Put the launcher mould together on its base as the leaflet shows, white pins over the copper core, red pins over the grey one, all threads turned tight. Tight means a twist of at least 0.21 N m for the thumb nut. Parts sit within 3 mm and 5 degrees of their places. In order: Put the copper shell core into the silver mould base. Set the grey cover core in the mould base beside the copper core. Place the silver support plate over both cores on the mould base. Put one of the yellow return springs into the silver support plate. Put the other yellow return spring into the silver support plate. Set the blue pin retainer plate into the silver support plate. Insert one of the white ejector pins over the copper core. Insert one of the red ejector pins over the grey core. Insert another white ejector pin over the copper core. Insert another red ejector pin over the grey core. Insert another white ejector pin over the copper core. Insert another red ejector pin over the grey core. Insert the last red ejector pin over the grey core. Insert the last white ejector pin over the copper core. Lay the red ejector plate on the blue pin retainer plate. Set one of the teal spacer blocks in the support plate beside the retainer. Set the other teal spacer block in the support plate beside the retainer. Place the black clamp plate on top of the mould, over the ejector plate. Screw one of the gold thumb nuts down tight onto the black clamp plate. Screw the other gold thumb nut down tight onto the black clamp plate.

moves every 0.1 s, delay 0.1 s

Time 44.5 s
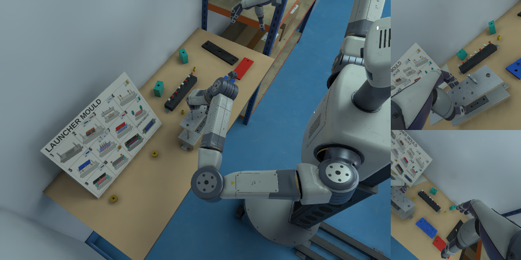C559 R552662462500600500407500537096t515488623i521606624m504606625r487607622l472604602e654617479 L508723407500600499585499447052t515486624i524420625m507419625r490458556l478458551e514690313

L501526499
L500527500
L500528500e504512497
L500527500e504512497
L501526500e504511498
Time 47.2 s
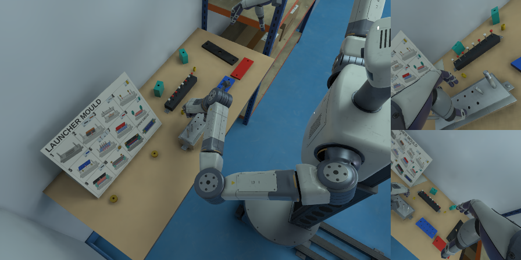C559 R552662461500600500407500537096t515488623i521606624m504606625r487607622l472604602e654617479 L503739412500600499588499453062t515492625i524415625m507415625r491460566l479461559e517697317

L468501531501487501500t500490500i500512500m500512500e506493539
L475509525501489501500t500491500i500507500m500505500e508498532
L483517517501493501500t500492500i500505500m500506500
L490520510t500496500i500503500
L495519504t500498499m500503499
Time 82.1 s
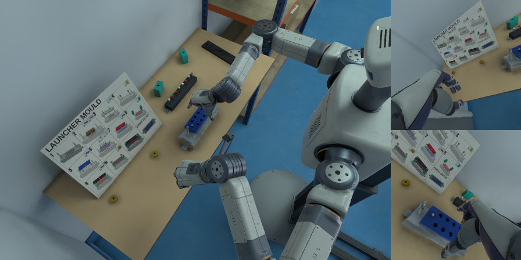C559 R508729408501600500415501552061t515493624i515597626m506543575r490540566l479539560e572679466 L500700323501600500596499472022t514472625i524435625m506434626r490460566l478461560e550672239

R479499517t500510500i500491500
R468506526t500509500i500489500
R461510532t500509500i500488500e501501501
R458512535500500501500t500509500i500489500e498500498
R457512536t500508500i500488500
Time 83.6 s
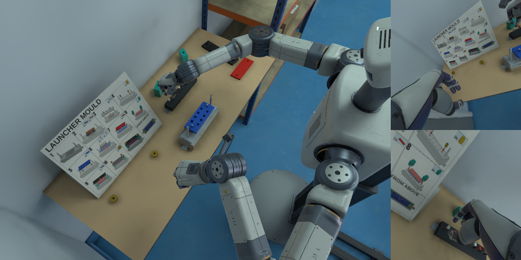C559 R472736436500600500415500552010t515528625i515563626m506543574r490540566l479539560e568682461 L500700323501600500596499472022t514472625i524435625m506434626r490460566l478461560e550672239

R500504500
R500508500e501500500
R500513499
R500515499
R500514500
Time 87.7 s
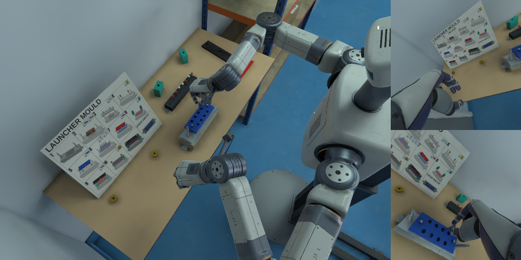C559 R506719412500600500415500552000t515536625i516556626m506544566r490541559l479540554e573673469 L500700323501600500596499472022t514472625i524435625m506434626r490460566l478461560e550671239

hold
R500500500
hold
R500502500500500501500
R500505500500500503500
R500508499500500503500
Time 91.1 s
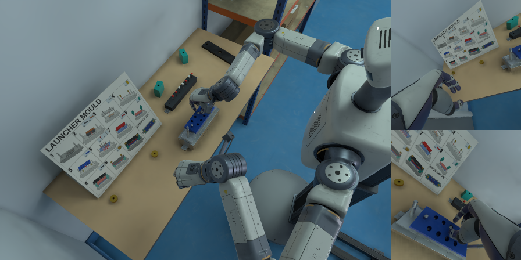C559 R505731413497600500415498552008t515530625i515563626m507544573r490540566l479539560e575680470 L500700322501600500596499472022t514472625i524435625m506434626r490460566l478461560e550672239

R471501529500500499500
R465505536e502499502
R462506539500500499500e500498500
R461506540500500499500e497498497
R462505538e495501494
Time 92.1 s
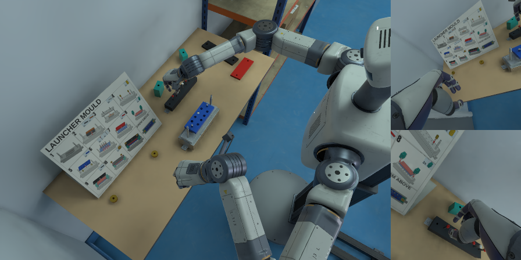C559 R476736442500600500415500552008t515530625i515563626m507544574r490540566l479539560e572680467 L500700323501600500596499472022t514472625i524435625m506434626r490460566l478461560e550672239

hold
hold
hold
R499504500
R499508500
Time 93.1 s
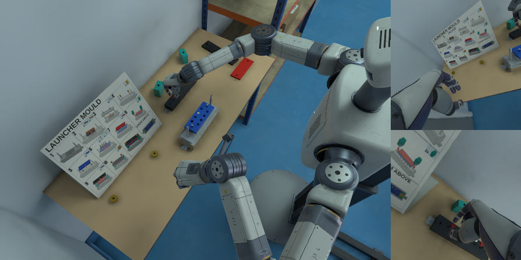C559 R476743442500600500415500552008t515530625i515563626m507544574r490540566l479539560e572684466 L500700323501600500596499472022t514472625i524435625m506434626r490460566l478461560e550672239

hold
hold
Rt500506500i501494500
hold
Rt500506500i501494500
Rt500506500i500494500
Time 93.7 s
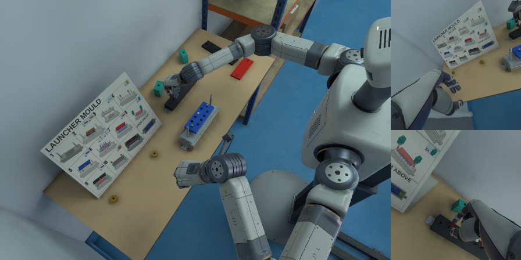C559 R476744442500600500415500552001t515535625i516558626m507544574r490540566l479539560e572684466 L500700323501600500596499472022t514472625i524435625m506434626r490460566l478461560e550672239

Rt500504499i500496499
Rt501507497i501493497m500500498r500501498l500501498
Rm500500497r500500497l501500497
Rt501510498i502491498m500500497r500500497l501500497
Rm500500497r500500497l501500497
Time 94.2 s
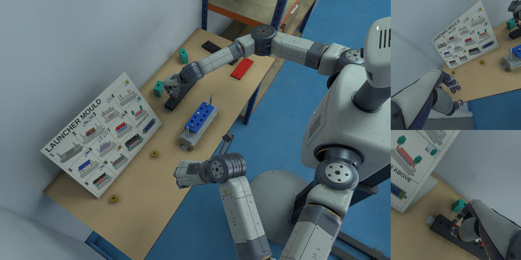C559 R476744442500600500415500552000t515536624i516557625m507544572r490540563l479539557e572684466 L500700323501600500596499472022t514472625i524435625m506434626r490460566l478461560e550672239

Rt500509498i501491498m500500497r500500497
hold
R500500500m500500497r500501498l500501499
R500495500
R500488500
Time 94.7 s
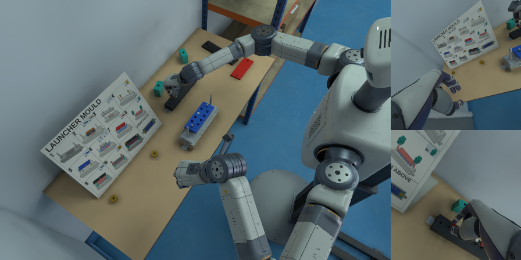C559 R476744442500600500415500552000t515537625i516557627m507544567r490541560l479540554e572684466 L500700323501600500596499472022t514472625i524435625m506434626r490460566l478461560e550672239

R500478500
R501473499
R508476494e504486507
R517482488e507488510
R527483481e509491512
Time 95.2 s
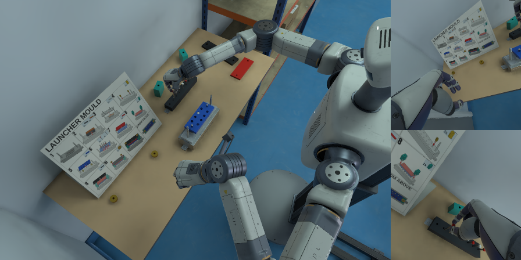C559 R479733439499600500415500552000t515537625i516557627m507544566r490541560l479540554e573679469 L500700322501600500596499472022t514472625i524435625m506434626r490460566l478461560e550672239

R535481475e509490512
R539478472
R541477471
R541477470
R541477470
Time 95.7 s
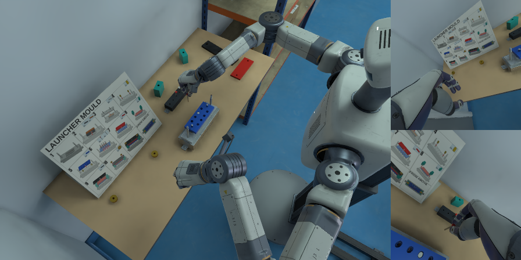C559 R496723428499600500415499552000t515537625i516557627m507544566r490541560l479540554e577675473 L500700322501600500596499472022t514472625i524435625m506434626r490460566l478461560e550672239

R540479471e502488503
R537482474e499489499
R528493479e498496498
R520505484e497502497
R511514492
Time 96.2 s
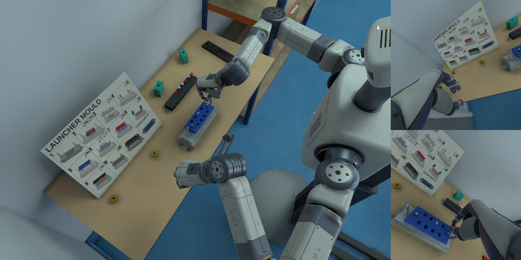C559 R514716415499600500415499552000t515537625i516557627m507544566r490541560l479540554e578671475 L500700322501600500596499472022t514472625i524435625m506434626r490460566l478461560e550671239

R504513497
R501508499
hold
hold
hold
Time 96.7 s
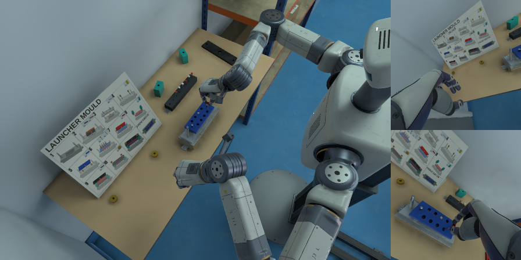C559 R516720414500600500415500552000t515537625i516557627m507544566r490541560l479540554e578673474 L500700322501600500596499472022t514472625i524435625m506434626r490460566l478461560e550672239

hold
R500502500501500502500
R501504500501500504500
R501506500501500504500
R500507500501500503500
R500508500
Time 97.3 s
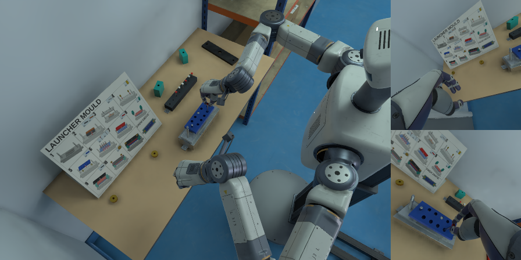C559 R516722414495600501415495552000t515537625i516557627m507544566r490541560l479540554e578674474 L500700323501600500596499472022t514472625i524435625m506434626r490460566l478461560e550672239

R500508499
hold
R500502500
hold
hold
R500505500
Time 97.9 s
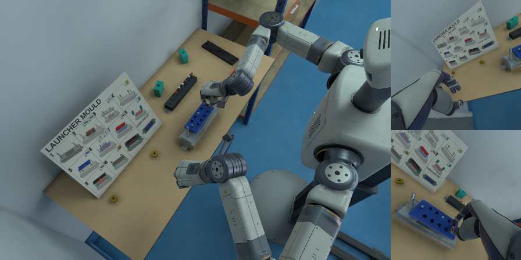C559 R516724414495600501415495552000t515537625i516557627m507544566r490541560l479540554e578676474 L500700323501600500596499472022t514472625i524435625m506434626r490460566l478461560e550672239

R500510500
R500517500
R500519500
R500517500
R500512500t500506499i501492498l500500499e500503499
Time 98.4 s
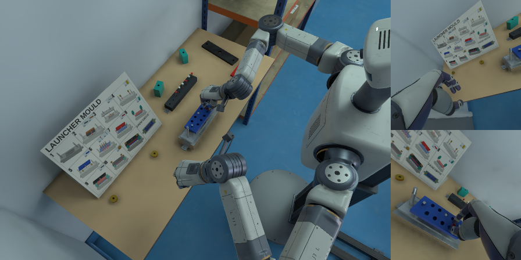C559 R516732414495600501415495552000t515537625i516557627m507544566r490541560l479540554e579680474 L500700323501600500596499472022t514472625i524435625m506434626r490460566l478461560e550672239

R500506500t500502499i500497499l500500499
Rt500499500i500501500l500500501
Rt500497500i499504500l500500501
R500500500t500496500i499505500
Rt500493499i499507499m500500502r500500502l500500502
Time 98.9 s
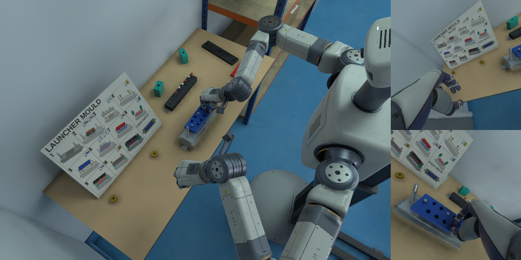C559 R516733414495600501415495552003t514534625i515560627m507544566r490541559l478540554e579680474 L500700323501600500596499472022t514472625i524435625m506434626r490460566l478461560e550672239

Rt501496499i500504499m500501504r500498503l501499503
Ri500502499r500498503
Rt500501500i500499500m499501503r500499503l501499503
Rt500501500i500499500
Rm500500502r500500502
Rr500500502l500500501
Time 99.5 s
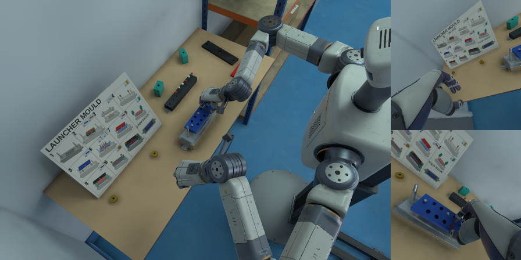C559 R516733414495600501415495552008t515531624i515563626m506545571r490540564l479539559e579680474 L500700323501600500596499472022t514472625i524435625m506434626r490460566l478461560e550672239

hold
Rm500499501r500501501
R500497500
R500491501m500499501
R496484506t500499500m500500501
R489479513
R480484524500500499500
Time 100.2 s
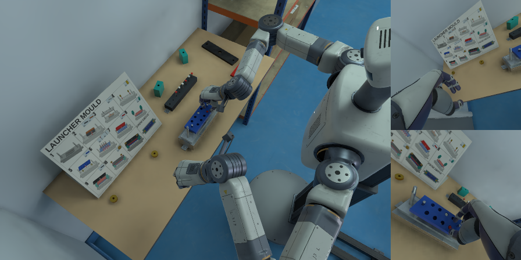C559 R515729415495600501415495552008t515530624i515563626m507544574r490540566l479539560e579677475 L500700322501600500596499472022t514472625i524435625m506434626r490460566l478461560e550672239

R472497534499500498500e509494509
R467508542e510499509
R466513543499500499500e507501506
R466514543500500499500
R466514543500500499500
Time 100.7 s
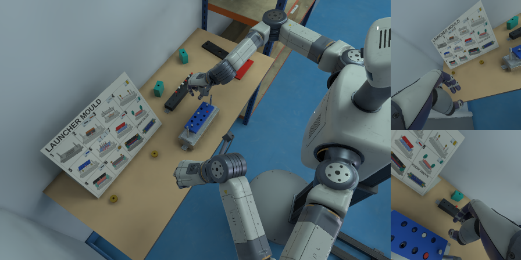C559 R500729433498600500415498552009t515530624i515563626m507544574r490540566l479539560e583676478 L500700323501600500596499472022t514472625i524435625m506434626r490460566l478461560e550672239

R467513541500500499500
R469513539500500499500
R474511532
R482508522500500500500
R490504512
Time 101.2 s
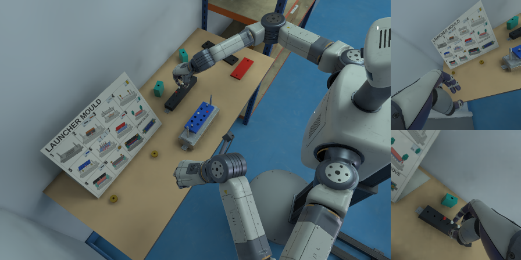C559 R485735452500600500415500552009t515530624i515563626m507544574r490540566l479539560e581679476 L500700323501600500596499472022t514472625i524435625m506434626r490460566l478461560e550672239

hold
hold
hold
R500501500
hold
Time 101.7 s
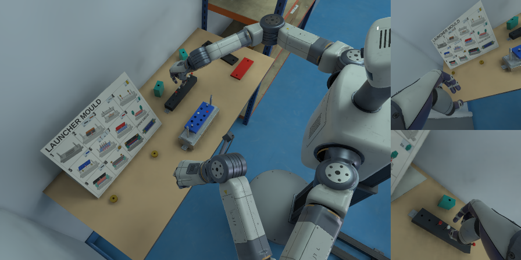C559 R483736454500600500415500552009t515530624i515563626m507544574r490540566l479539560e581680476 L500700323501600500596499472022t514472625i524435625m506434626r490460566l478461560e550672239

R499504500
R500508500e499500499
R500513500
R500515500499500500500
R500513500
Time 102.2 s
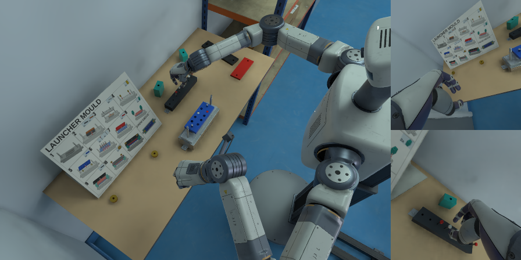C559 R483739454500600500415500552009t515530624i515563626m507544574r490540566l479539560e580680476 L500700322501600500596499472022t514472625i524435625m506434626r490460566l478461560e550671239

R500509500
hold
R500502500
hold
Rt500505500i500494500
hold
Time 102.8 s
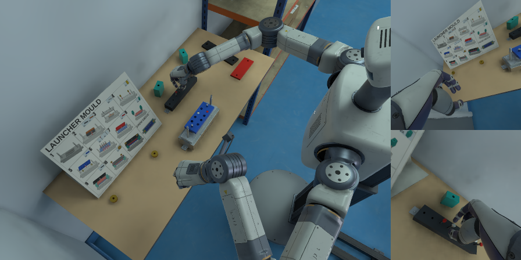C559 R483743454500600499415500552009t515530624i515563626m507544574r490540566l479539560e580682475 L500700322501600500596499472022t514472625i524435625m506434626r490460566l478461560e550671239

Rt500505500i501494500
Rt500505500i501494500
Rt500505500i501494500
Rt500504499i500495498
Rt501506498i501494497m500500497r500500497l500501498
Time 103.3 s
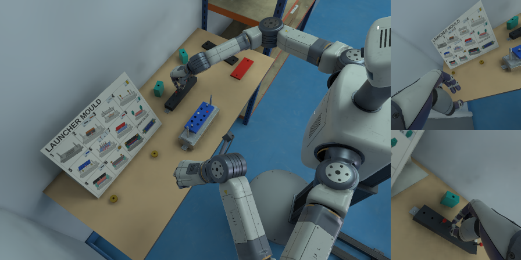C559 R483743454500600499415500552000t515535625i516557627m507544574r490540566l479539560e580682475 L500700322501600500596499472022t514472625i524435625m506434626r490460566l478461560e550671239

Rl501500497
Rm500500497r500500497l501500497
Rm500500497r500500497l501500498
hold
Rt500505498m500500497r500501498l500501498
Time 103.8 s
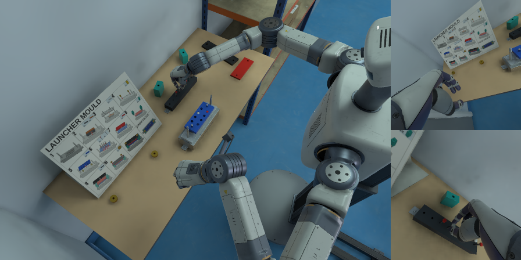C559 R483743454500600499415500552000t515536625i516556626m507544570r490540562l479539556e580682475 L500700323501600500596499472022t514472625i524435625m506434626r490460566l478461560e550671239

hold
R500499500
R500493500m500500499r499501498l500501499
R500486500
R500477500
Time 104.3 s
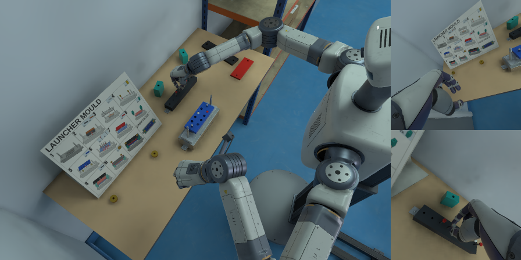C559 R483741454500600499415500552000t515535624i516556626m507544567r490541559l479541554e580681475 L500700323501600500596499472022t514472625i524435625m506434626r490460566l478461560e550671239

R501474498
R507477489
R515482479e501489503
R523483468e504489505
R528480461e502489503
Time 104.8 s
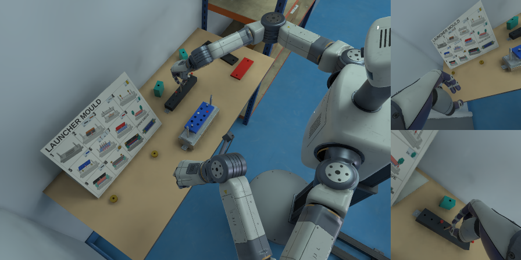C559 R487730448500600499415500552000t515535624i516556626m507544567r490542559l479541554e582676477 L500700323501600500596499472022t514472625i524435625m506434626r490460566l478461560e550672239

R530479457e499490500
R530477457e496490497
R530478457e494490495
R529480459e492489493 Le500502500
R525485465
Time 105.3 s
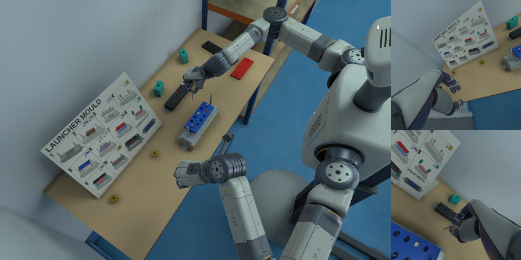C559 R503720427499600499415500552000t515535624i516556626m507544567r490542559l479541554e580671476 L500700322501600500596499472022t514472625i524435625m506434626r490460566l478461560e550671239

R519493473
R510501484
R504509493
R501509499
hold
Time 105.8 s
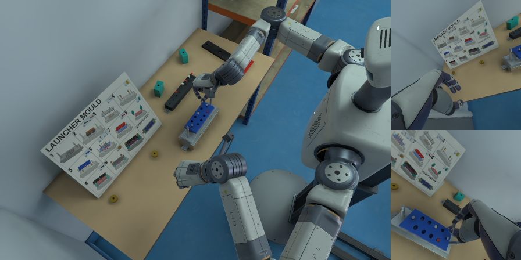C559 R509719418500600499415500552000t515535624i516556626m507544567r490542559l479541554e578671474 L500700323501600500596499472022t514472625i524435625m506434626r490460566l478461560e550672239

hold
hold
R500504500501500501500
R500508500
R500511500
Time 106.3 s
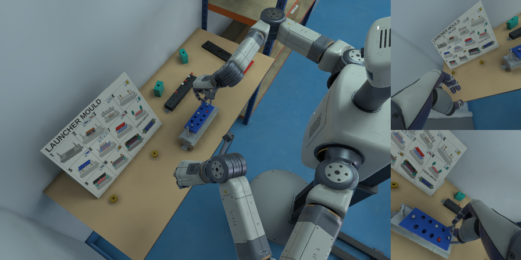C559 R509721418499600500415499552000t515535624i516556626m507544567r490542559l479541554e578672474 L500700323501600500596499472022t514472625i524435625m506434626r490460566l478461560e550672239

R500510500
R500506500
R500502500
hold
hold
R500506500
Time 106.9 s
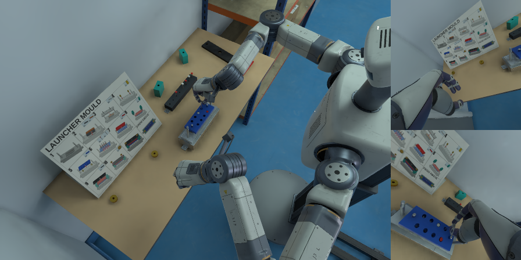C559 R509723418499600500415499552000t515535624i516556626m507544567r490542559l479541554e578674474 L500700323501600500596499472022t514472625i524435625m506434626r490460566l478461560e550672239

R500512500
R500519500
R500521500e500508499
R500518500
R500513500t500504499i500496499
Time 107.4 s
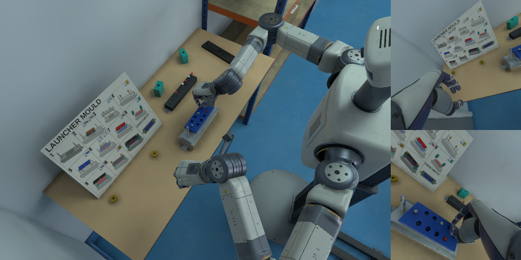C559 R509731418499600500415499552000t515535624i516556626m507544567r490542559l479541554e578677474 L500700323501600500596499472022t514472625i524435625m506434626r490460566l478461560e550672239

R500506500t500501500i500499500
Rt500499500i500501500
Rt500497500i500503500
Rt500495500i500504500
Rt500496500
